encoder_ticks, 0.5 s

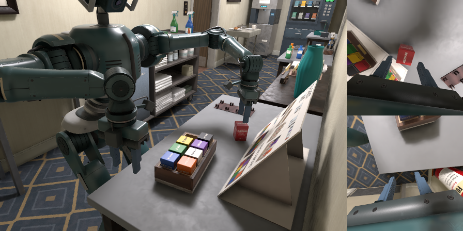R joints 114 67 -112 121 -83 85 -46, 382 -287 147, 1 0 -100, 99 13 1, 49. L joints 99 45 -106 90 -83 80 -104, 509 243 106, 0 0 -100, -54 84 0, 64. Torso joints 354. Base. Camera 732 -622 516, -48 76 -44, 84 55 2
3342,2815,771,3423,1106,3015,1524,49,3177,2558,840,3073,1100,2963,866,64,354,0,0,2048

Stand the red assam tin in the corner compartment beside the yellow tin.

3341,2815,771,3423,1106,3015,1524,49,3146,2555,831,3069,1079,2932,872,64,354,0,0,2048
